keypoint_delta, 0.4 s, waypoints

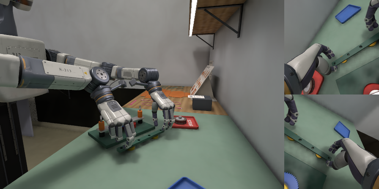R -64 254 477, 3 100 4, 72 0 -69, 35, tips 15 22 125, 24 72 125, 6 72 126, -10 40 66, -22 39 60. L 75 254 609, -4 100 -3, -65 0 76, 35, tips 15 -22 125, 24 -72 126, 6 -72 125, -10 -40 66, -21 -40 59. Base. Camera 1121, 0 20 98, 100 0 0

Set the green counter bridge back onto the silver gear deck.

R499508499501500502501500501t500501500i500500500m500501500r500500500l501500500 L499508500498501503504501496t500501500i500499500m500500500l500500500 B500500500
